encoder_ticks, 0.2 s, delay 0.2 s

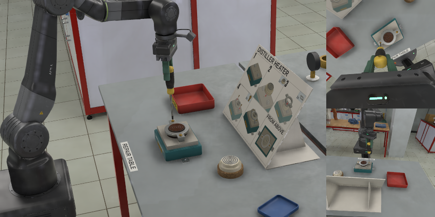R joints -22 30 71 1 80 -130, 560 131 258, -1 1 -100, -48 -88 0, 31. Torso joints 421. Base. Camera 162 -1527 1007, 19 87 -46, 96 -25 -7
1802,2386,2856,2055,2956,573,31,421,0,0,2048

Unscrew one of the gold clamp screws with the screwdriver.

1802,2387,2856,2058,2949,1173,0,421,0,0,2048
